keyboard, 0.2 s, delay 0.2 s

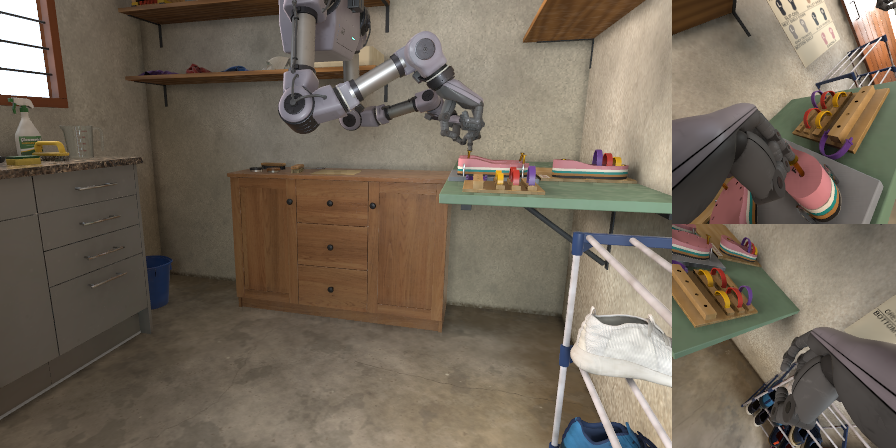R 296 33 1061, 0 100 0, 100 0 6, 12, tips 15 27 108, 23 65 110, 5 44 74, -11 40 66, -27 38 59. L 472 76 1581, 20 93 -30, -64 36 68, 0, tips 21 -44 80, 21 -49 125, 5 -44 74, -11 -40 67, -27 -38 60. Base. Camera 1049, 0 22 98, 100 0 0

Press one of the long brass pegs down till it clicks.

L> index 0 1 0
